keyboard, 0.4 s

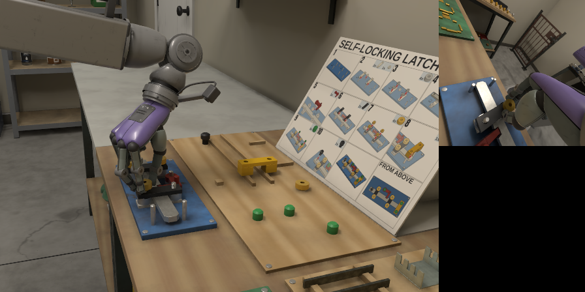R -120 328 689, 2 100 0, -62 1 -79, 19, tips 15 29 122, 24 64 123, 6 63 123, -8 28 64, -17 31 56. Base. Camera 376, 1 35 94, 100 -3 0

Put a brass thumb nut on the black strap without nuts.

> s1 e10 z2 thumb -1 -12 3 index 1 5 1 middle 0 6 2 ring 0 0 1 little -1 0 -1
